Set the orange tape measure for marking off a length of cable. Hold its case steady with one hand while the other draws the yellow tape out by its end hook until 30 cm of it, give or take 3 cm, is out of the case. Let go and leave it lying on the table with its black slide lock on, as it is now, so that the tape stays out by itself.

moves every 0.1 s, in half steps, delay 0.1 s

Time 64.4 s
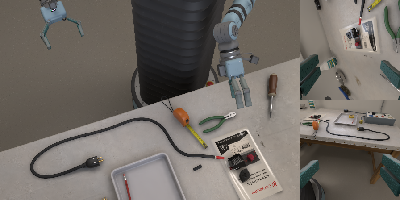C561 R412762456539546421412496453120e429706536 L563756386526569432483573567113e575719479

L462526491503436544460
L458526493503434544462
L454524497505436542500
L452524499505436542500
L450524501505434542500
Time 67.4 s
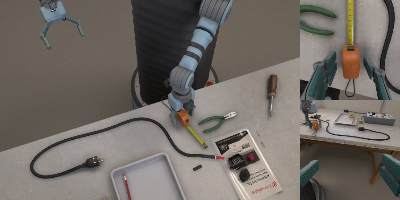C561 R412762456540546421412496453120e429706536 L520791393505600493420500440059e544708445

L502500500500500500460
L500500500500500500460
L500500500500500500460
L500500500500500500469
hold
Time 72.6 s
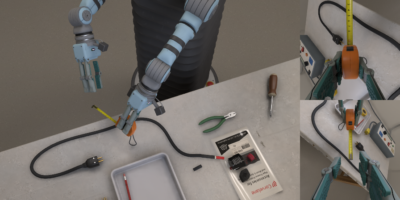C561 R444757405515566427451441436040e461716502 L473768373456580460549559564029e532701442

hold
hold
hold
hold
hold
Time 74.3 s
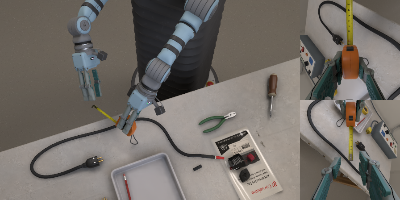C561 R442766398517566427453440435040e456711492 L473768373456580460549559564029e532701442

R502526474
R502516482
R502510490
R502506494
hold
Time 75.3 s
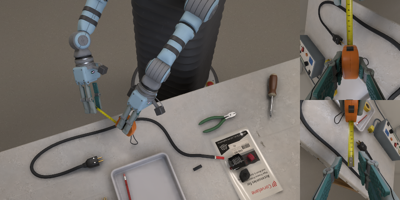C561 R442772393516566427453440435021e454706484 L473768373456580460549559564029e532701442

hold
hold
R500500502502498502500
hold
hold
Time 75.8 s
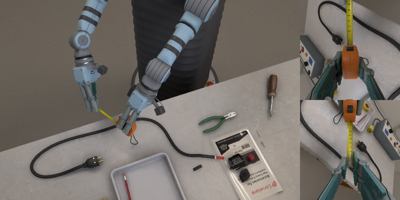C561 R442772393516566427452440435011e454706484 L473768373455580460549559565029e532701442

R494500508
R484500514
R470500524
R458500531
R445498541
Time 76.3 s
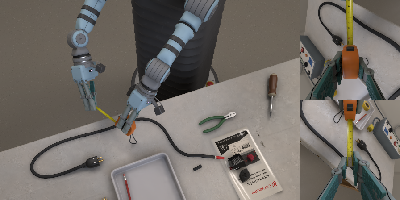C561 R439771395517566427452440435011e452708487 L472768374455580460548559565029e531700442

R435498547
R433500549 L506498496
R431500547502500504500
R429500549
R429498549
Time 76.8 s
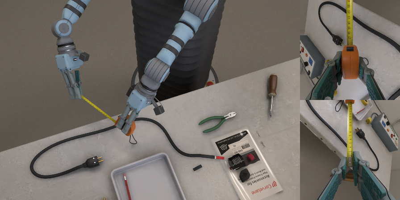C561 R423770407518565426452440436011e442709497 L472768373455580460548559565029e531700442

R429498549
R431498547
R439498543
R447498537
R460500527
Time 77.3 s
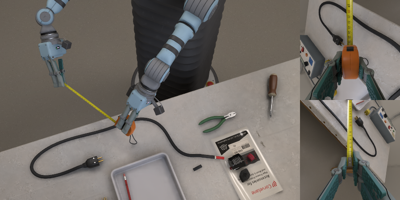C561 R408769419518565426453440436011e433706503 L472768373455580460548559565029e531700442

R470500520
R480500512
hold
hold
hold
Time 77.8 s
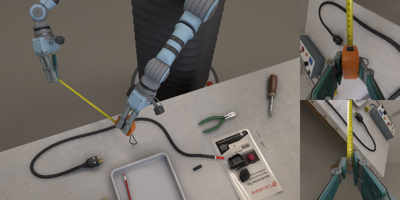C561 R404769422518566427453440435011e431705503 L472768373455580460548559565029e531700442

R492502504502500504522
hold
hold
hold
hold
hold
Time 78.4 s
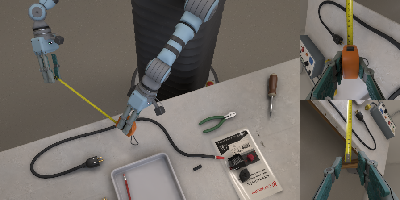C561 R403769422517566427454440435034e431705503 L473768373456580460549559564029e532700442

R500494506500500500526
R494488516
R488478530 L502500500502498502500
R487468550 L504498500504494504500
R491460562500500500500 L510498498508486508500
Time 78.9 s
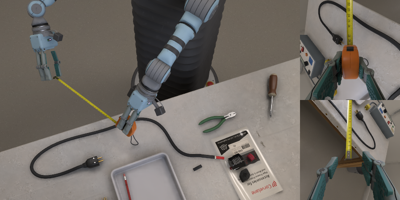C561 R401766427516567427454440435060e430707512 L473768373455580460547559565029e532701442

R499458566 L516498496512478510500
R505462558 L520498496516470516500
R509472540 L526498496520462520500
R508484522 L532498496526454522500
R504494508 L538498497528450524500
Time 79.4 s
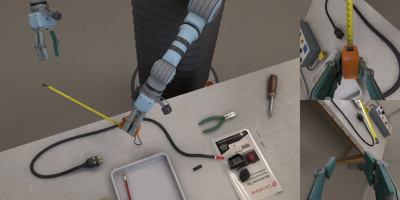C561 R401757441515567427454440435059e428706530 L478768372455580460519553583029e536704443

L540498501530446528500
L540498507530446528500
L544496511532444528500
L544496515532444528500
L544498519530446526500
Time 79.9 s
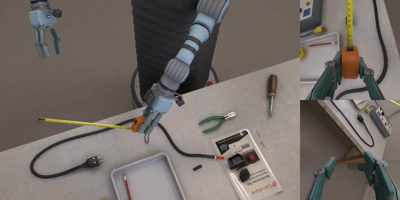C561 R401757441516567427454440435060e428706530 L489767373455580460463525590029e544710449

L544500523532446528500
L542500525532446524500
L544502527536444521500
L542506529536444513500
L542510531538444507500
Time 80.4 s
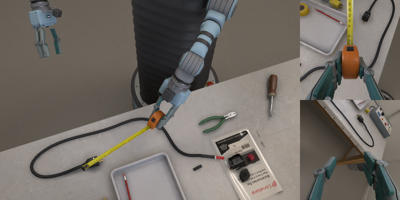C561 R402757441516567427454440435060e428706530 L501767379459583462421488560029e552715456

L540512533538444501500
L540514533538442497500
L538520533536442493500
L540524533534440488500
L540534531530442484500
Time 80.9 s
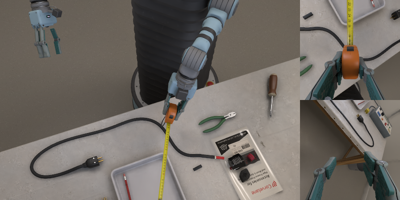C561 R402757441516567427454440435060e428706530 L512771388478594474402478504029e551715457

L540546529528444482500
L538554521522454480500
L532556506516470482500
L522550496510484488500
L514536492504494494500
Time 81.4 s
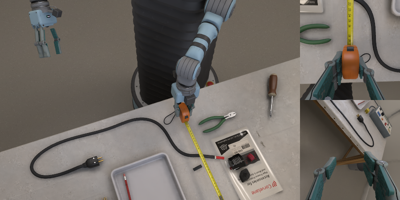C561 R402757441516567427454440435060e428706530 L522785393501600490408498462029e547711449

L510524490
L506516490
L504512494
L502508494
L500506496
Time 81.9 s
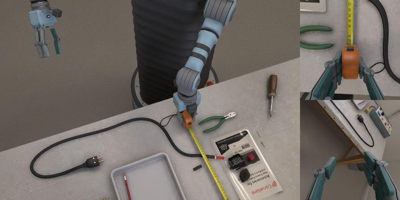C561 R402757441516567427454440435060e428706530 L524791390503600491408500460029e547709444

hold
hold
L500500500500500500529
hold
hold
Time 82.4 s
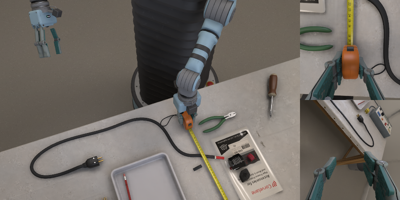C561 R402757441516567427454440435060e428706530 L524791390503600492408500460037e547708444

hold
hold
L498492500
L498480502
L500462504
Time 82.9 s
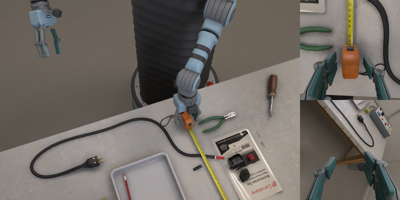C561 R402757441516567427454440435060e428706530 L524790390503600491408500460058e547709444

L500446506
L500430510
L502420514
L506426520
L508440522
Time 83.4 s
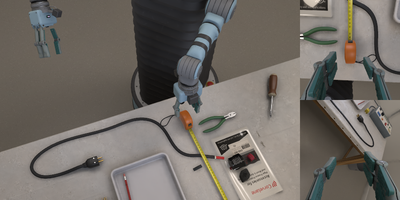C561 R402757441516567427454440435060e428706530 L524772392503600491408499460058e549713452

L508458518
L508474514
L504488508
L502498504
hold
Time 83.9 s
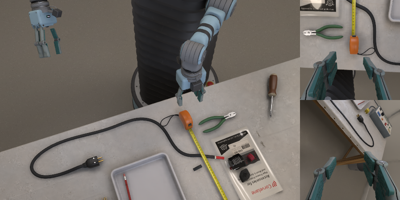C561 R402757441516567427454440435060e428706530 L525764396503600491408499460058e550714455

hold
hold
hold
hold
hold
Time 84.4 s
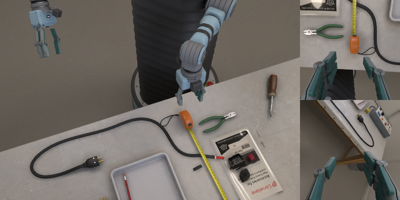C561 R402757441516567427454440435060e428706530 L525764396503600492408500460058e550714455

hold
hold
hold
hold
hold
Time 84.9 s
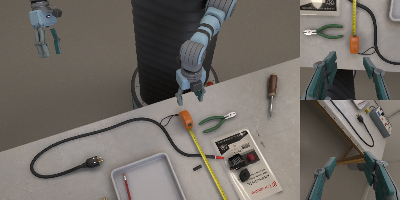C561 R402757441516567427454440435060e428706530 L525764396503600492408500460058e550714455

done
